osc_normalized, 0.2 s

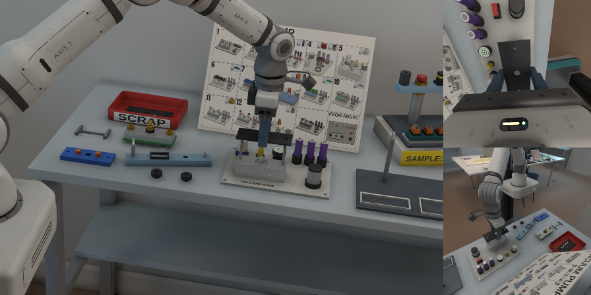R 451 -522 114, 0 -1 -100, -100 9 0, 55. Base. Camera -1063 -479 863, 89 3 -46, 7 -99 7

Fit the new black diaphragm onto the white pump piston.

[0.001, 0.000, -0.008, 0.000, 0.000, 0.000, 0.17, 0.000, 0.000, 0.000]
